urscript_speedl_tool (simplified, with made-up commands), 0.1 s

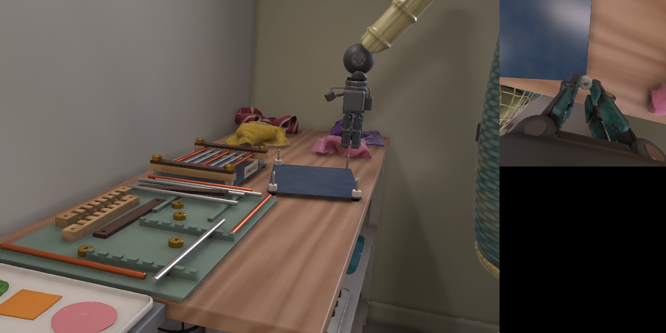R 305 270 1428, 0 100 0, 33 0 94, 20. Base. Camera 366, 1 24 97, 100 -5 0

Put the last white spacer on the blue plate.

speedl(in_tool([-0.028, -0.007, 0.008, 0.22, -0.01, 0.00]), a=5)
rq_move(227)
set_base([-0.001, 0.000, -0.01])
